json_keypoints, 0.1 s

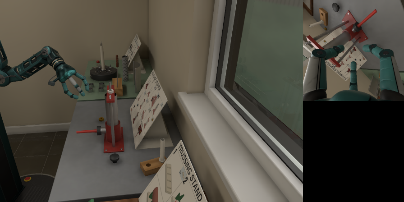R 505 -9 254, 56 -1 -83, -45 84 -31, 56, tips 0 -36 153, 31 18 153, -32 18 153. Base. Camera 963 -1066 766, -10 89 -45, 99 11 1
{"arm": {"points": [437.3, -8.0, 353.5, 522.1, -40.4, 266.3, 488.1, 23.0, 242.6], "thumb": [0.0, -35.9, 152.8], "index": [31.3, 18.1, 152.9], "middle": [-31.6, 18.3, 152.8]}, "base": [0.0, 0.0, 0.000]}

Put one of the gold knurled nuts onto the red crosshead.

{"arm": {"points": [395.6, 4.8, 320.0, 486.3, -22.3, 237.1, 447.8, 37.5, 210.2], "thumb": [0.0, -36.0, 152.8], "index": [31.4, 18.0, 152.8], "middle": [-31.3, 18.7, 152.9]}, "base": [-0.1, 0.0, 0.000]}
